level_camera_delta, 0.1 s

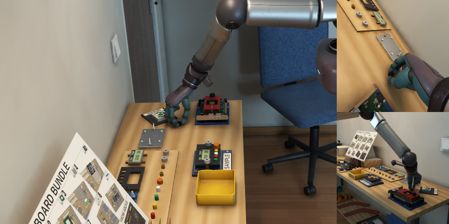R -34 920 1769, 0 100 0, -94 0 -35, 12, tips 14 33 124, 23 59 125, 6 61 125, -10 43 56, -22 42 51. Base. Camera 1756, -4 44 90, 100 8 0

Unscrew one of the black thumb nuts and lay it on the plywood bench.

R500500500500500500507t500496500i500504500m500505500r500500500l501499500
